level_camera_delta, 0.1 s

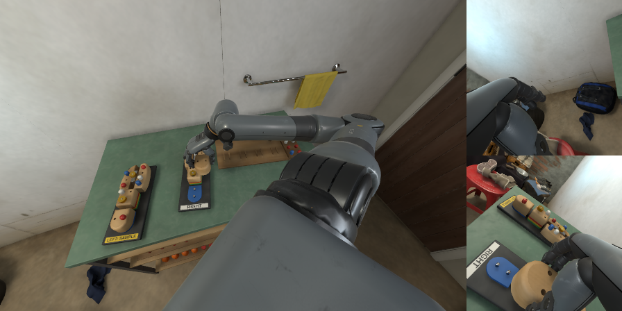R -119 471 360, 2 100 0, -99 2 -11, 52, tips 17 11 124, 27 80 125, 6 79 125, -13 42 56. L -559 273 -204, 0 100 0, 79 0 -61, 96, tips 17 13 122, 29 -106 123, 6 -107 125, -18 -107 121. Base. Head -52 50. Camera 629, 0 77 64, 100 0 0

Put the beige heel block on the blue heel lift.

R469522457500501501485t502520498i499489499m500491498r500500500 L500500500 B500500500
